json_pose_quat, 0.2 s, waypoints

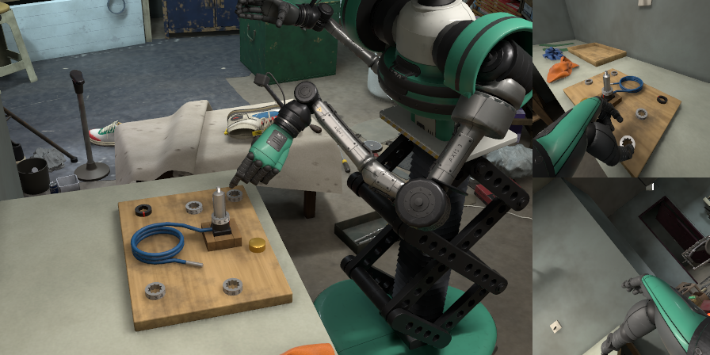R 267 -433 1093, 77 63 0, 59 -72 35, 96, tips 15 -12 123, 21 106 124, 4 106 125, -13 107 122, -28 104 102. L 500 -17 886, 47 -36 -81, -61 -79 0, 29, tips 15 -17 124, 15 -77 126, 6 -44 74, -10 -40 66, -21 -39 60. Base. Camera 920 1068 1583, -35 -78 -52, -91 41 0
{"right": {"position": [0.267, -0.433, 1.093], "rotation": [0.114, -0.613, -0.355, -0.696], "gripper": 0.096, "thumb": [0.015, -0.012, 0.123], "index": [0.021, 0.106, 0.124], "middle": [0.004, 0.106, 0.125], "ring": [-0.013, 0.107, 0.122], "little": [-0.028, 0.104, 0.102]}, "left": {"position": [0.500, -0.017, 0.886], "rotation": [0.100, 0.900, -0.306, 0.295], "gripper": 0.029, "thumb": [0.015, -0.017, 0.124], "index": [0.015, -0.077, 0.126], "middle": [0.006, -0.044, 0.074], "ring": [-0.010, -0.040, 0.066], "little": [-0.021, -0.039, 0.060]}, "base": [0.000, 0.000, 0.000]}

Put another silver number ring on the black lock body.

{"left": {"position": [0.502, -0.023, 0.858], "rotation": [0.087, 0.912, -0.266, 0.299], "thumb": [0.015, -0.016, 0.124], "middle": [0.007, -0.044, 0.073], "ring": [-0.010, -0.041, 0.066]}}
